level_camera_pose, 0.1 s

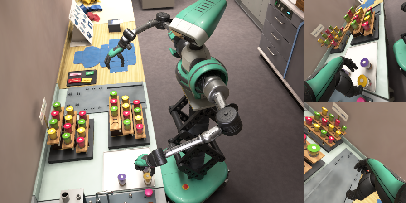R -254 1044 1641, 0 100 0, -98 0 -21, 69, tips 15 4 124, 21 89 126, 4 89 125, -13 89 122, -28 89 109. L -55 1206 951, 0 100 0, 71 0 -71, 51, tips 15 -13 125, 23 -80 126, 6 -80 126, -10 -40 66, -22 -39 59. Base. Camera 1297, -1 63 78, 100 2 0
R437761660500600500402500479069t500500500i500500500m500500500r500500500l500500500 L486801488500600500571500429051t500500500i500500500m500500500r500500500l500500500 B500500500

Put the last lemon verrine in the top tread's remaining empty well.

R436761660500600500402500479070l500502500 L487804487501600500570500429051l501500499
